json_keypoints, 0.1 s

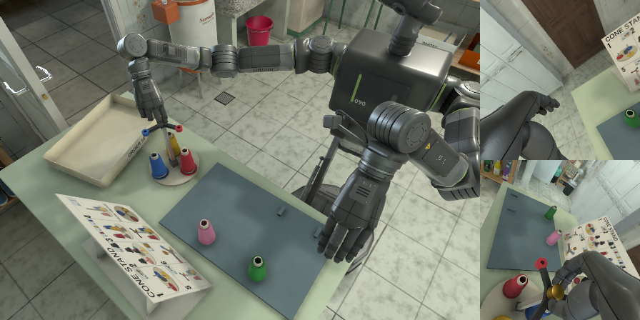R 483 -546 250, 0 0 -100, 55 83 0, 19, tips 15 29 125, 24 63 125, 7 62 126, -10 40 66, -21 39 59. L 603 71 380, 0 0 -100, -100 0 0, 96, tips 15 12 123, 21 -106 124, 4 -106 125, -13 -107 122, -28 -104 102. Camera 938 78 941, -51 -36 -78, -56 83 -1
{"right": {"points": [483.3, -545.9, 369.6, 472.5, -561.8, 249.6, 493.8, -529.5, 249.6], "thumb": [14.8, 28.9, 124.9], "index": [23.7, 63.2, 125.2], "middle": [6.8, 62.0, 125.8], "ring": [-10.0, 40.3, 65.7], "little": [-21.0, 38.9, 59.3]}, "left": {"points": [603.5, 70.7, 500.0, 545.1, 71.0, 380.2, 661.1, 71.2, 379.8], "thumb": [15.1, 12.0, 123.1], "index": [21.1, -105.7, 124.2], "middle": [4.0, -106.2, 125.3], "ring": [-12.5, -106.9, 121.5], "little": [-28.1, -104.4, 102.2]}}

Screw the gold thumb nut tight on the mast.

{"right": {"points": [482.0, -546.3, 369.0, 473.0, -551.8, 249.0, 490.5, -540.0, 249.0], "thumb": [16.8, 50.9, 116.9], "index": [22.6, 53.2, 122.2], "middle": [5.8, 54.0, 121.8], "ring": [-10.0, 40.3, 62.7], "little": [-21.0, 38.9, 57.3]}, "left": {"points": [603.6, 71.0, 499.9, 545.1, 71.1, 380.2, 661.1, 71.3, 379.7]}}
